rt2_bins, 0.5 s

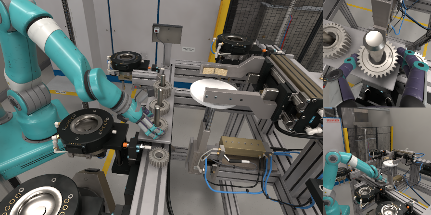R 323 -359 61, 66 -29 -70, -40 -92 0, 69, tips 0 -42 122, 10 42 124, -10 42 123. Camera 28 -703 471, 54 59 -60, 76 -64 6

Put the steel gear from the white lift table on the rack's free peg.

0 119 130 146 124 130 126 55 128 121 128 128 132 128 128 136 128
